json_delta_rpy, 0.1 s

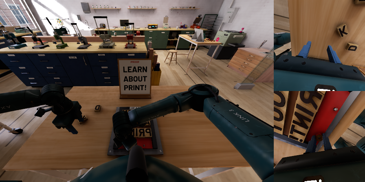R 287 53 37, 0 0 -100, -75 -66 0, 23. L 351 294 108, 0 0 -100, 100 2 0, 55. Base. Head 0 40. Camera 114 0 533, 77 0 -64, 0 -100 0

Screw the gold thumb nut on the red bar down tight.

{"right": {"position": {"x": -0.3, "y": -0.3, "z": 0.0}, "rotation": {"roll": 0.0, "pitch": 0.0, "yaw": -12.9}, "grip": 0.13}}
